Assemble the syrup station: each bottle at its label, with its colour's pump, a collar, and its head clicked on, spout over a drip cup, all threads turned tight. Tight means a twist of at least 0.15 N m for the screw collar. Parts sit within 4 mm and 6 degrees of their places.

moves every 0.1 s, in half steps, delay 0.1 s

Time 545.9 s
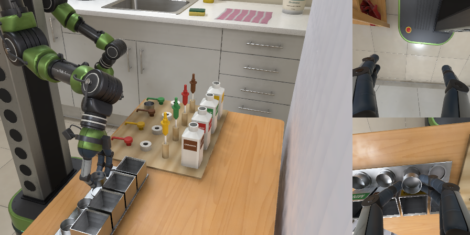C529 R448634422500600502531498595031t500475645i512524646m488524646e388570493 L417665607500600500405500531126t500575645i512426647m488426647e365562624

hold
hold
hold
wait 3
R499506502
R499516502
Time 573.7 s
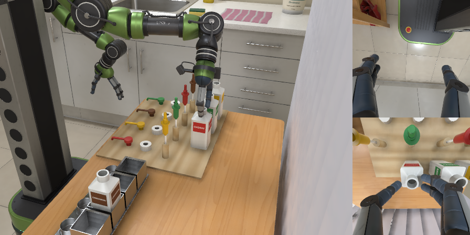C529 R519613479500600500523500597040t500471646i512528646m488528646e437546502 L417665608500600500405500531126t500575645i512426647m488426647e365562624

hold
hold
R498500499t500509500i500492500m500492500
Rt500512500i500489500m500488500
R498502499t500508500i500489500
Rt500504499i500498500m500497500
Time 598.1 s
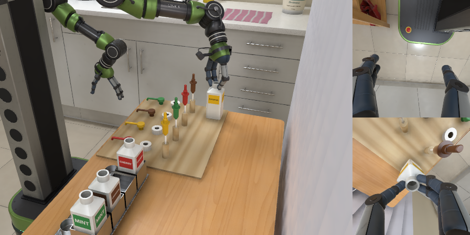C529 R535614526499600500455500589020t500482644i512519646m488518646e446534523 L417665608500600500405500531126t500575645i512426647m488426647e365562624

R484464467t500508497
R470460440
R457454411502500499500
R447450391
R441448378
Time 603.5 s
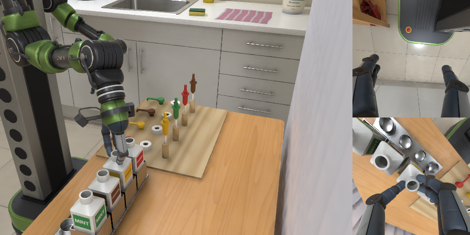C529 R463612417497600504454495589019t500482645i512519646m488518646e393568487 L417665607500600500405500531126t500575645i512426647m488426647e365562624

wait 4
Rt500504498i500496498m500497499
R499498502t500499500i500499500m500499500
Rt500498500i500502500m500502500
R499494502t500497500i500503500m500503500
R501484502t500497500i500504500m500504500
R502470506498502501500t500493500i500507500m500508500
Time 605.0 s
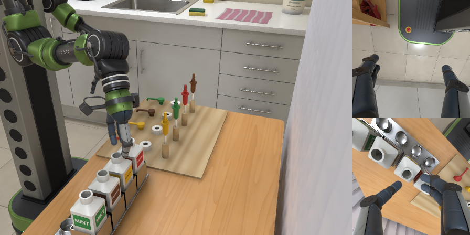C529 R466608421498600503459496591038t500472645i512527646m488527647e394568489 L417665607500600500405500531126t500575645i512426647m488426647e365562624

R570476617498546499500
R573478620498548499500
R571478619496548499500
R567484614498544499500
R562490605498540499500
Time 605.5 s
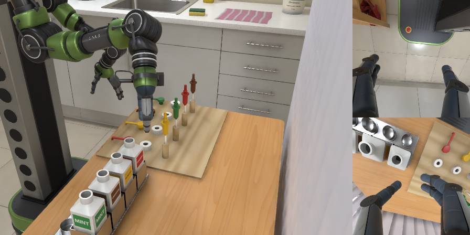C529 R479603443499600501488499599040t500471646i512527646m488528647e402567494 L417665608500600500405500531126t500575645i512426647m488426647e365562624

R550496585499532498500
R535500563500524500500
R519500536500514500500
hold
hold
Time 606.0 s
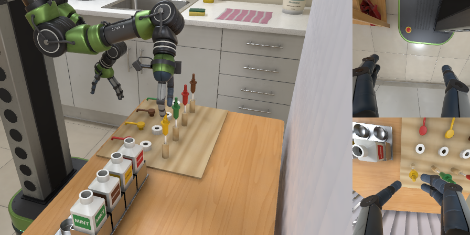C529 R491602462500600500513500599040t500471646i512527646m488528647e410564497 L417665608500600500405500531126t500575645i512426647m488426647e365562624

hold
hold
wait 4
R498506501
R498516501
R498530501
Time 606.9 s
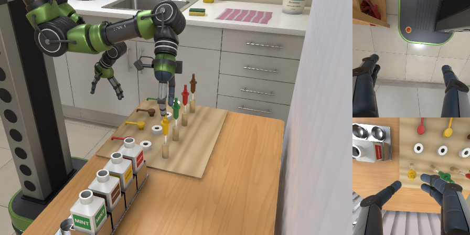C529 R491603462500600500514500599040t500471646i512527646m488528647e411564497 L417665608500600500405500531126t500575645i512426647m488426647e365562624

R499540498
R499548498
R498550499
R498542501
R498532501
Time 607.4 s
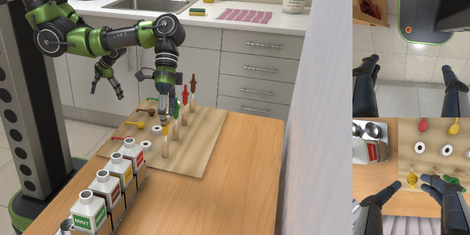C529 R491611462500600500514500599040t500471646i512527646m488528647e410564498 L417665608500600500405500531126t500575645i512426647m488426647e365562624

R498520501
hold
hold
hold
hold
Rt500509500i500492500m500492500
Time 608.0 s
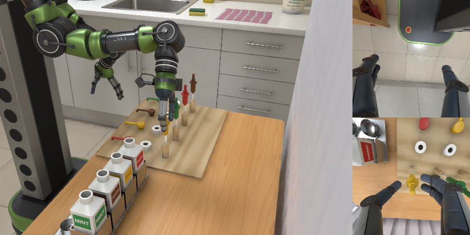C529 R491615462500600500514500599040t500471646i512527646m488528647e409565498 L417665608500600500405500531126t500575645i512426647m488426647e365562624

R498500501t500513500i500488500m500488500
Rt500513500i500488500m500488500
Rt500503499i500499500m500498500
Rt500505498i500497499m500497499
Rt500509496i500494498m500494498
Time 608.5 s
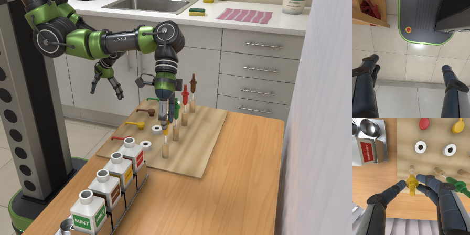C529 R491615462500600500514500599020t500481646i512519647m488518647e409565498 L417665608500600500405500531126t500575645i512426647m488426647e365562624

Rt500511496i500491497m500492497
R498496501
R498484501i500491497m500491497
R498466501
R498438501
R498414499
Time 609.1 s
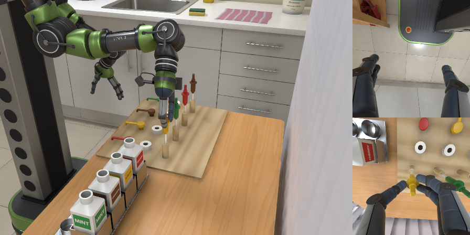C529 R491614462500600500514500599018t500483645i512518646m488518646e409565498 L417665608500600500405500531126t500575645i512426647m488426647e365562624

R494410493
R487416483502502499500
R472422460
R459426437
R447424418
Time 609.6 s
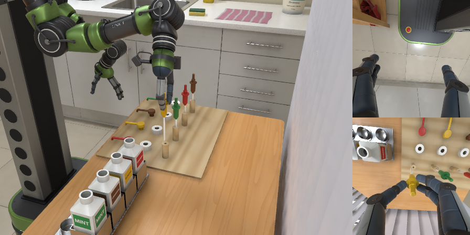C529 R489597460500600500514500599018t500483645i512518646m488518646e411564496 L417665608500600500405500531126t500575645i512426647m488426647e365562624

R439422407
R436420402
R435422400
R435438400
R435458400502500499500
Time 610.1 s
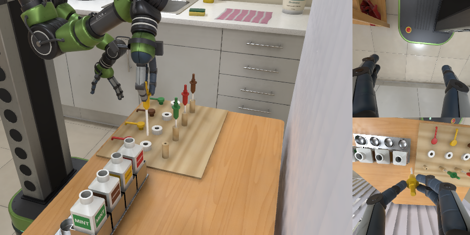C529 R479583443501600501514499599018t500483645i512518646m488518646e409563489 L417665607500600500405500531126t500575645i512426647m488426647e365562624

R435478400
R436490402
R447498418
R460504441
R476504468
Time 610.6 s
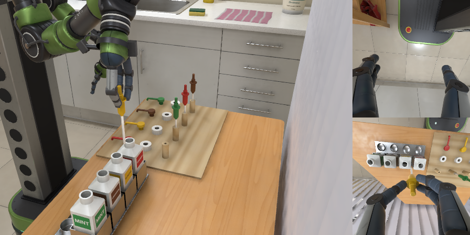C529 R466576422501600502514498599018t500483645i512518646m488518646e407563481 L417665607500600500405500531126t500575645i512426647m488426647e365562624

hold
hold
hold
R498498501
hold
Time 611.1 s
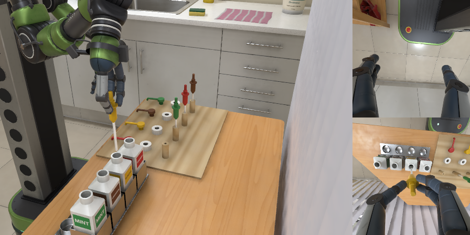C529 R463577417501600502514498599018t500483645i512518646m488518646e405563480 L417665607500600500405500531126t500575645i512426647m488426647e365562624

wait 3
R499508502501500502500
R498520501
R498538501
R498554501
R499576502
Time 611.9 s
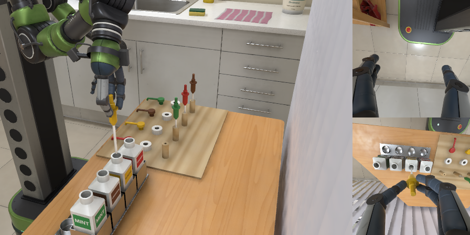C529 R463580417500600502514498599018t500483645i512518646m488518646e405563480 L417665607500600500405500531126t500575645i512426647m488426647e365562624

R499590502
R499590502
R499584502
R498570501
R498560501
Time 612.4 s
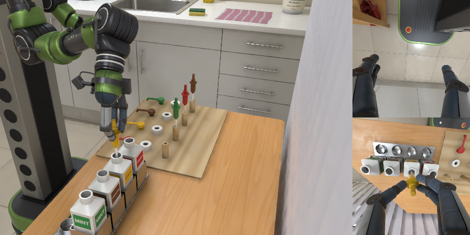C529 R463595417500600502514498599018t500483645i512518646m488518646e401566484 L417665607500600500405500531126t500575645i512426647m488426647e365562624

R496554501
R497550503
R499544502
R499536502
R498524501
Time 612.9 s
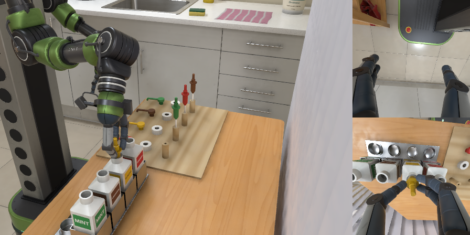C529 R463607417500600502515498599018t500483645i512518646m488518646e398567485 L417665607500600500405500531126t500575645i512426647m488426647e365562624

hold
hold
Rt500508498i500491497
hold
hold
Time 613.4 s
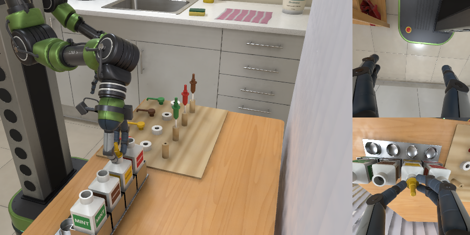C529 R463611417500600502514498599018t500483645i512518646m488518646e398567486 L417665608500600500405500531126t500575645i512426647m488426647e365562624

R498500501t500504499i500495499m500496499
Rt500500499i500500501m500501500
Rt500499499i500502500m500502500
R498498501t500498500i500503500m500503500
R499486502t500497500i500504500m500504500
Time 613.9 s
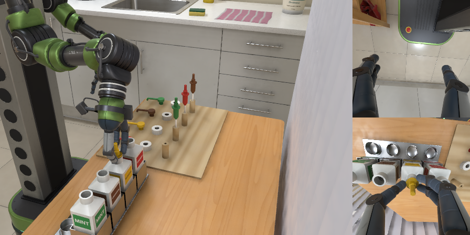C529 R463611417500600502514498599021t500481645i512519647m488519646e398567486 L417665608500600500405500531126t500575645i512426647m488426647e365562624

R499470504t500491500i500508500m500508500
R503446512t500491500
R509430522
R518434541
R528450559
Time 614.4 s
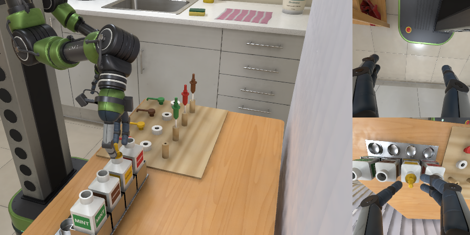C529 R464604418500600502514498599038t500472645i512527646m488527646e399566486 L417665607500600500405500531126t500575645i512426647m488426647e365562624

R541472584
R551490602
R557500615
R559504622500498500500
R562506624
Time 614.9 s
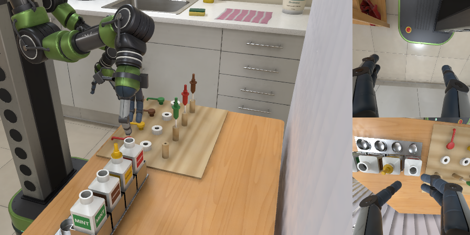C529 R472599434500600502514498599039t500471645i512528646m488527646e402566490 L417665607500600500405500531126t500575645i512426647m488426647e365562624

R562506624
R561506622500500500500
R561506622
R562506624500500500500
R559506622
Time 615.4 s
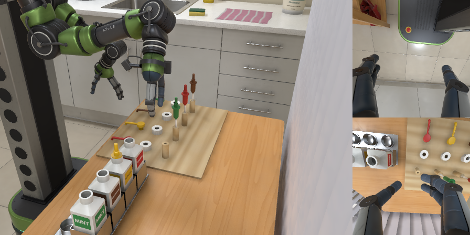C529 R485600459500600501514499599039t500471645i512528646m488527646e407566497 L417665608500600500405500531126t500575645i512426647m488426647e365562624

R557506617
R552506606500500500500
R542506586
R528506560
R517504535
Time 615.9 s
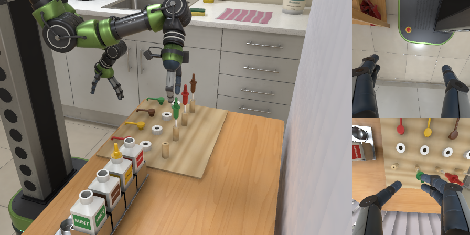C529 R497602481499600500514500599039t500471645i512528646m488527646e415562503 L417665608500600500405500531126t500575645i512426647m488426647e365562624

hold
hold
hold
hold
hold
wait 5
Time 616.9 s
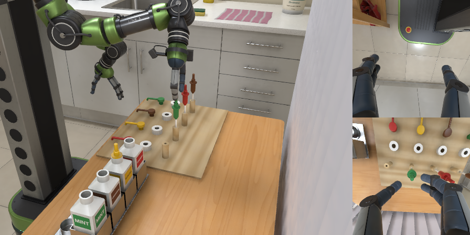C529 R499602486499600501514500599039t500471645i512528646m488527646e417561505 L417665608500600500405500531126t500575645i512426647m488426647e365562624

hold
R498500499
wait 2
R496510499498500499500
R496524499
R496544501
R496556501
R496556501
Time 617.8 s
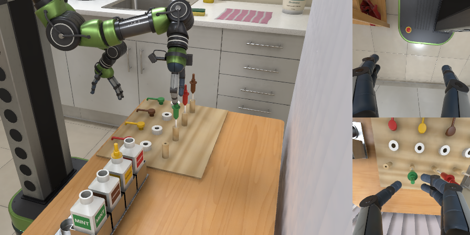C529 R499607486500600499514501599039t500471645i512528646m488527646e416562505 L417665608500600500405500531126t500575645i512426647m488426647e365562624

R496548501
R498530501
hold
hold
hold
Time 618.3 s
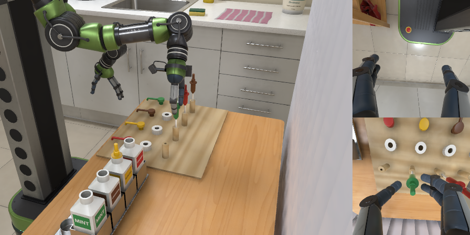C529 R498614486500600499514501599039t500471645i512528646m488527646e415562505 L417665608500600500405500531126t500575645i512426647m488426647e365562624

hold
R498500499t500507500i500492500m500492500
Rt500511500i500488500m500489500
Rt500511500i500488500m500489500
R498500501t500505500i500497500m500497500
Rt500503499i500498499m500498499
Rt500506497i500495498m500495498
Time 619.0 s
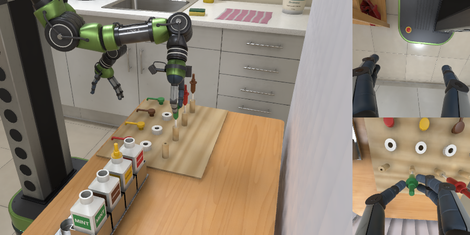C529 R498615486500600499514501599021t500480645i512518647m488518647e415562505 L417665608500600500405500531126t500575645i512426647m488426647e365562624

Rt500509496i500492497m500492497
R498496501t500508497
R498484499i500492498m500492498
R498466499
R498436499
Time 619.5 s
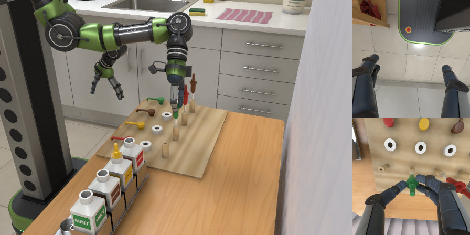C529 R498614486500600499514501599018t500482644i512517646m488518646e415562505 L417665608500600500405500531126t500575645i512426647m488426647e365562624

R498414499t500508498
R496412493
R490422480
R476438453
R463446425
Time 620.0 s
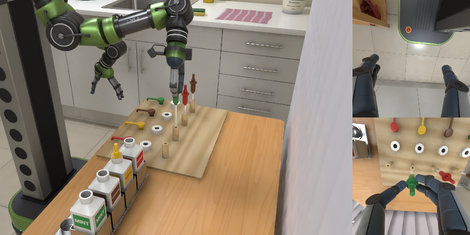C529 R498600485500600499514501599018t500482645i512517646m488517646e416562504 L417665608500600500405500531126t500575645i512426647m488426647e365562624

R452450402
R446450387
R443448379
R440446376500500500500
R440446376
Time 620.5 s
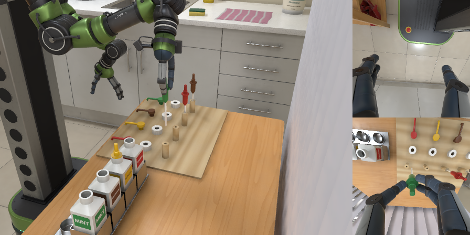C529 R491590468500600500514500599018t500482645i512517646m488517646e412563498 L417665608500600500405500531126t500575645i512426647m488426647e365562624

R440446376500500500500
R440446376
R440446376
R440446376500500500500
R443446377
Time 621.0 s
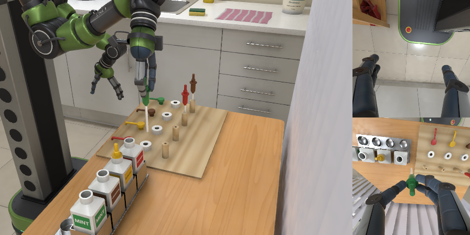C529 R478579441500600501514499599018t500482645i512517646m488517646e410563489 L417665608500600500405500531126t500575645i512426647m488426647e365562624

R444448381
R445456385
R446474387
R445496385
R442514382
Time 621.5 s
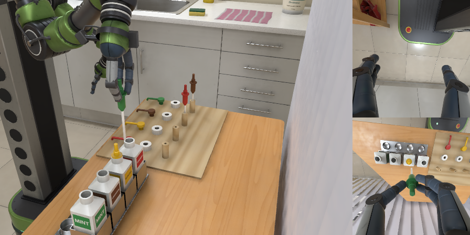C529 R467570416500600501514499599018t500482645i512517646m488517646e411559477 L417665607500600500405500531126t500575645i512426647m488426647e365562624

R441526378
R442528380
R446528387
R457524411499500498500
R469520436
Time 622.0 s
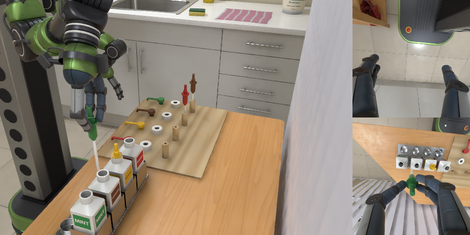C529 R456574392500600501514499599018t500482645i512517646m488517646e407557466 L417665607500600500405500531126t500575645i512426647m488426647e365562624

R482512466
hold
R495500497
hold
hold
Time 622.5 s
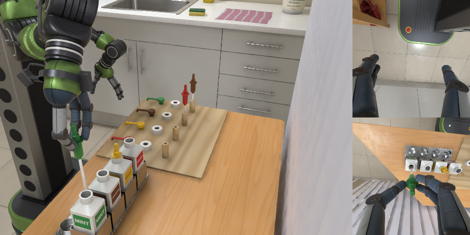C529 R452577383501600502514498599018t500482645i512517646m488517646e405555463 L417665607500600500405500531126t500575645i512426647m488426647e365562624

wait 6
R499496504
hold
hold
hold
R499506504501500502500
R502518506
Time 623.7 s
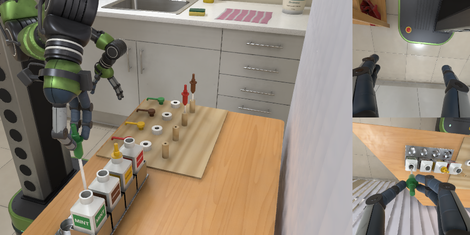C529 R452577384501600501514499599018t500482645i512517646m488517646e405556463 L417665607500600500405500531126t500575645i512426647m488426647e365562624

R502538506499500504500
R501556504
R499576504
R499590502
R499590502
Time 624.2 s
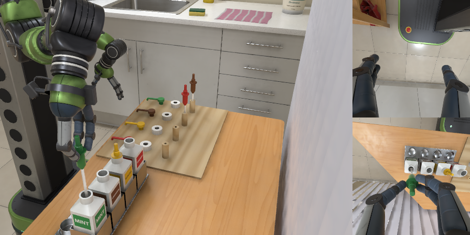C529 R452585384499600501514499599018t500482645i512517646m488517646e405557465 L417665607500600500405500531126t500575645i512426647m488426647e365562624

R499582502
R499568502
R499556502
R499552502
R497550503
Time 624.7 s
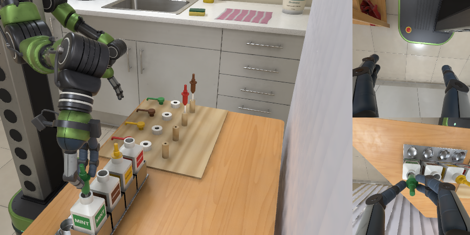C529 R452601384498600501514499599018t500482645i512517646m488517646e403559468 L417665607500600500405500531126t500575645i512426647m488426647e365562624

R497544503
R499536502
R499522502
hold
hold
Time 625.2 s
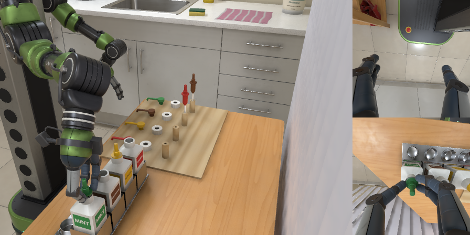C529 R452610384498600501514499599018t500482645i512517646m488517646e402560468 L417665607500600500405500531126t500575645i512426647m488426647e365562624

hold
Rt500506498i500495498m500495498
R499498502t500502499i500498499m500498499
Rt500499500i500501500m500501500
R499496502t500498500i500502500m500502500
R499484502t500497500i500503500m500503500
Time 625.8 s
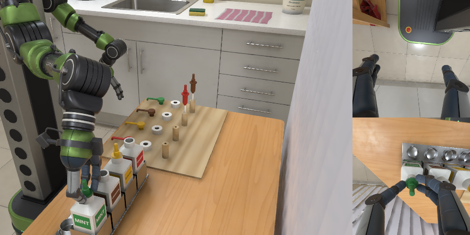C529 R452611384499600501514499599020t500481645i512518646m488518646e402560469 L417665607500600500405500531126t500575645i512426647m488426647e365562624

R499468504t500496500i500504500m500504500
R504444513t500492500i500509500m500508500
R510428526
R518434547500498500500m500506500
R528450567500496500500
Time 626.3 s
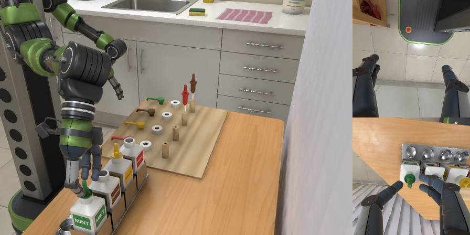C529 R453604386499600501514499599035t500473645i512525646m488525646e402560469 L417665607500600500405500531126t500575645i512426647m488426647e365562624

R538472593
R545486612500496500500
R549494625500496500500
R552498628500494500500
R553498630
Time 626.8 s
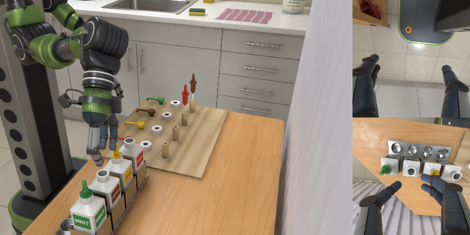C529 R461598403499600500511500599040t500471645i512528646m488528646e402563478 L417665607500600500405500531126t500575645i512426647m488426647e365562624

R553502630502494499500
R553504630
R553504630502494499500
R553502630
R553504630500494500500
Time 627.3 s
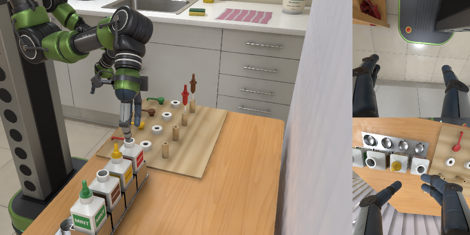C529 R471598427499600500508500600040t500471645i512528646m488528646e402566488 L417665607500600500405500531126t500575645i512426647m488426647e365562624

R553502630
R553504630502494499500
R553504630502494499500
R552504628
R552504628500496500500
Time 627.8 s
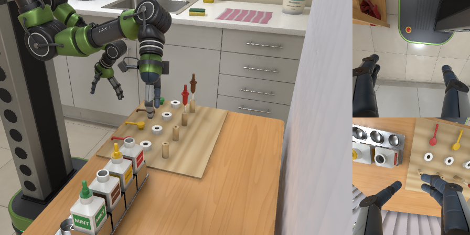C529 R483599455499600500504500600040t500471645i512528646m488528646e405566496 L417665608500600500405500531126t500575645i512426647m488426647e365562624

R552502628499494498500
R553504630
R553504630502494499500
R553504630502494499500
R552504628
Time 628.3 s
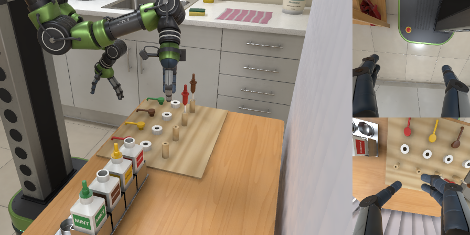C529 R495600481499600499500501600040t500471645i512528646m488528646e411564504 L417665608500600500405500531126t500575645i512426647m488426647e365562624

R549504623502496499500
R545504612502496499500
R535506590
R525506564
R513502538499498498500
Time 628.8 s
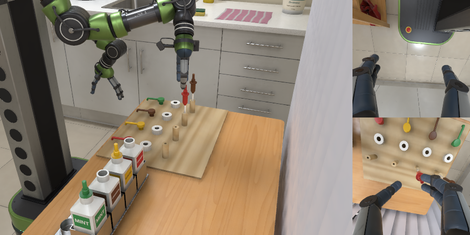C529 R505602505499600500497500600040t500471645i512528646m488528646e420559512 L417665608500600500405500531126t500575645i512426647m488426647e365562624

R505500517
hold
hold
hold
hold
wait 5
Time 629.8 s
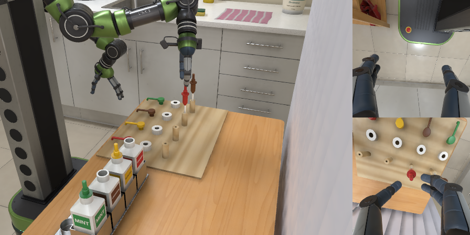C529 R507602510500600500497500600040t500471645i512528646m488528646e422558514 L417665608500600500405500531126t500575645i512426647m488426647e365562624

R497500497
hold
R497500497
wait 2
R498506499
R497514497502500499500
R497528497
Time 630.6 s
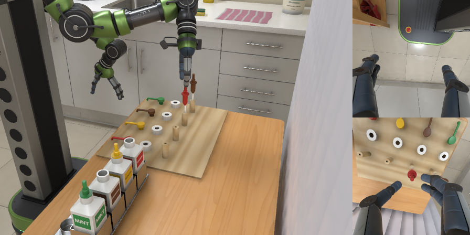C529 R507602510500600500497500600040t500471645i512528646m488528646e422558514 L417665608500600500405500531126t500575645i512426647m488426647e365562624

R497538497
R498548499
R496550499
R498542501
R498532501
